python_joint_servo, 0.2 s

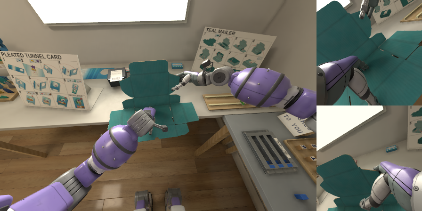R joints 82 56 -75 97 90 -27 59, 558 -109 951, -7 84 -54, 97 -7 -23, 66, tips 15 6 124, 21 88 125, 4 87 125, -12 87 122. L joints 37 17 -48 117 -3 -86 43, 417 12 816, 0 0 -100, -99 14 0, 96, tips 15 12 123, 21 -106 124, 5 -109 125, -12 -107 122. Torso joints 451. Base. Camera 150 -5 1328, 59 -4 -80, -7 -100 0
right.servo_j([1.437, 0.974, -1.302, 1.689, 1.562, -0.478, 1.026])
right.gripper.move(0.066)
right.move_thumb(0.015, 0.006, 0.124)
right.move_index(0.021, 0.088, 0.125)
right.move_middle(0.004, 0.087, 0.125)
right.move_ring(-0.012, 0.087, 0.122)
left.servo_j([0.654, 0.296, -0.833, 2.044, -0.054, -1.497, 0.751])
left.gripper.move(0.096)
left.move_thumb(0.015, 0.012, 0.123)
left.move_index(0.021, -0.106, 0.124)
left.move_middle(0.005, -0.109, 0.125)
left.move_ring(-0.012, -0.107, 0.122)
torso.move(0.451)
base.move(0.000, 0.000, 0.000)

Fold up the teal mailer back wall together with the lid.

right.servo_j([1.493, 1.061, -1.347, 1.919, 1.239, -0.580, 1.297])
right.gripper.move(0.065)
right.move_thumb(0.015, 0.007, 0.124)
right.move_index(0.022, 0.086, 0.125)
right.move_ring(-0.012, 0.088, 0.122)
left.servo_j([0.659, 0.292, -0.828, 2.020, -0.022, -1.501, 0.740])
left.move_middle(0.008, -0.103, 0.127)
